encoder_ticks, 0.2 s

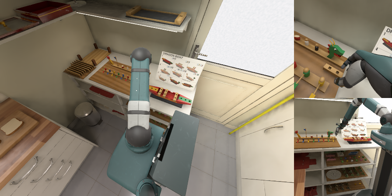R joints 67 55 90 -7 31, 353 -604 914, 34 -1 -94, -2 -100 0, 22, tips 15 21 125, 15 72 125, 6 43 74. Torso joints 730. Base. Head -65 55. Camera -32 107 1670, 24 -52 -82, -91 -42 0
2806,2678,3073,1969,2402,22,15,21,125,15,72,125,6,43,74,730,0,0,2048,1308,2675

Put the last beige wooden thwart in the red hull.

2809,2675,3077,1967,2400,21,16,21,124,15,72,125,6,44,75,730,21,0,2047,1309,2675
